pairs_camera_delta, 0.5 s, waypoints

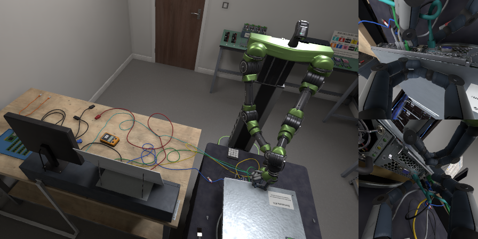R 489 415 1353, -76 41 -51, -32 -91 -24, 38, tips 0 -20 145, 12 34 147, -12 34 147. L 468 418 1295, -61 63 47, 74 67 5, 0, tips 0 1 125, 12 -4 126, -12 -2 129. Base. Camera 2107, 8 -70 -70

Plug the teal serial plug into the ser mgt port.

R: position x=+14 y=-1 z=+1 grip=+1 thumb thumb_x=+0 thumb_y=+0 thumb_z=+0 index index_x=+0 index_y=+0 index_z=+0 middle middle_x=+0 middle_y=+0 middle_z=+0 | L: position x=+0 y=-3 z=-4 grip=+1 thumb thumb_x=+0 thumb_y=-7 thumb_z=-5 index index_x=+0 index_y=+7 index_z=+0 middle middle_x=+0 middle_y=+7 middle_z=-5 | base forward=+0 left=+0 turn_left=+0.0
